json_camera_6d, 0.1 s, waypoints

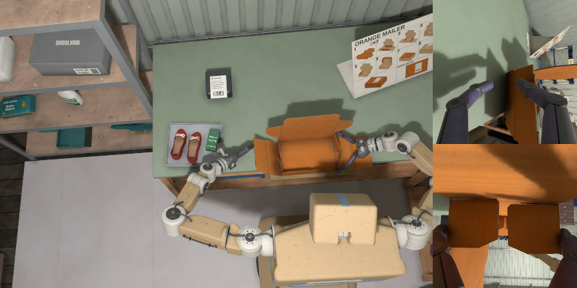R 516 36 1837, -86 19 47, 4 95 -32, 126, tips 0 -91 135, 0 89 137. L 143 23 1854, 76 -41 50, 37 -36 -86, 36, tips 0 26 146, 0 -26 146. Base. Camera 2620, -9 -32 -94
{"right": {"position": [0.516, 0.036, 1.837], "rotation": [0.505, 0.258, 0.823, 0.036, 0.947, -0.319], "gripper": 0.126, "thumb": [0.000, -0.091, 0.135], "index": [0.000, 0.089, 0.137]}, "left": {"position": [0.143, 0.023, 1.854], "rotation": [-0.536, -0.835, 0.124, 0.370, -0.363, -0.855], "gripper": 0.036, "thumb": [0.000, 0.026, 0.146], "index": [0.000, -0.026, 0.146]}, "base": [0.000, 0.000, 0.000]}

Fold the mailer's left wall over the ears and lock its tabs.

{"right": {"position": [0.517, 0.035, 1.838], "rotation": [0.509, 0.253, 0.823, 0.040, 0.948, -0.316], "gripper": 0.126, "thumb": [0.000, -0.090, 0.136], "index": [0.000, 0.086, 0.139]}, "left": {"position": [0.192, 0.019, 1.843], "rotation": [-0.541, -0.830, 0.136, 0.368, -0.379, -0.849], "gripper": 0.036, "thumb": [0.000, 0.027, 0.146], "index": [0.000, -0.026, 0.146]}, "base": [-0.001, 0.000, 0.000]}
